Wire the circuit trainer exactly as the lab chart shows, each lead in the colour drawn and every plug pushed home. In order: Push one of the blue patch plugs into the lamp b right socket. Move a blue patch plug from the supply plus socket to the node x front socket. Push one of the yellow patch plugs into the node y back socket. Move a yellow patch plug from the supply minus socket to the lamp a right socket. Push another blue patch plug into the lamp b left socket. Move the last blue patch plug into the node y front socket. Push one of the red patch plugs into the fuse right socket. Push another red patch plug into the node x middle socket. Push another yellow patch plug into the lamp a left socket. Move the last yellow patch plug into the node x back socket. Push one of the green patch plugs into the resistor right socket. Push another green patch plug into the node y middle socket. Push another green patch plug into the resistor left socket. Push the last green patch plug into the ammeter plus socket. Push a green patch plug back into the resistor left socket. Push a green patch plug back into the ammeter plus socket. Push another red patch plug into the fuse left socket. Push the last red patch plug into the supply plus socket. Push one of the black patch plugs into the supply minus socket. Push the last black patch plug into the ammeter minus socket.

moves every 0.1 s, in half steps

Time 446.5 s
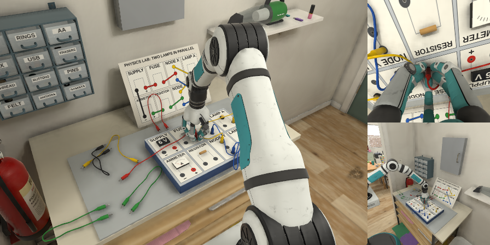C539 R515688459500600500420500560022t500477650i520494648m510514646r490514646l479493648e529561381

Rt500495498i505498499m505507500r495507500l496498499
Rt500499498i502499499l499500498
Rt500502498
Rr499501500
Rt500501499
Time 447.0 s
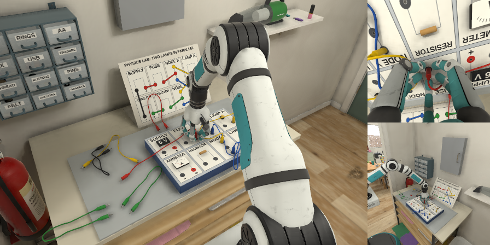C539 R515687459500600500420500561032t500476647i523492647m514519646r486520647l477493646e530561381

hold
hold
R499470498
R499444498
R501434498
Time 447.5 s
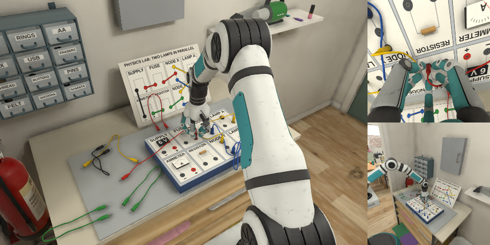C539 R515682459500600500420500561033t500476647i523492647m514519646r486520647l477493646e530557379

R501440498
R500442500
R500442500
R502434499
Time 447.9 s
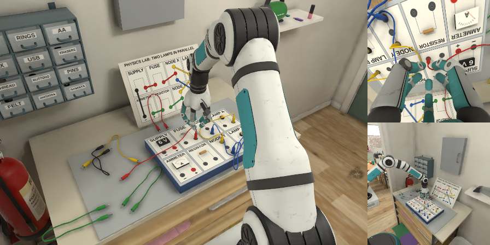C539 R515669459500600500420500561033t500476647i523492647m514520646r486520647l477493646e531551374

R502422499
R501418498
R501420498
R501420498
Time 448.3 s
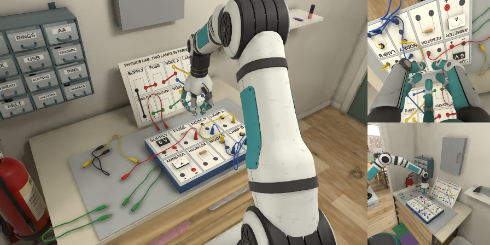C539 R515655459500600501420500561033t500476647i523492647m514520646r486520647l477493646e532545369

R501424498
R499452498
R500484500
hold
